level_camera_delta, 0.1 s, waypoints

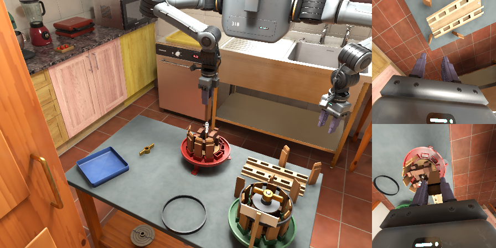R 98 635 1093, 0 100 0, 51 0 86, 33. L 551 629 877, 0 100 0, -43 0 90, 40. Base. Camera 1731, 0 58 82, 100 0 0

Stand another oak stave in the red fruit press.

R466482501501515500467 L499500500500500500500 B500500500
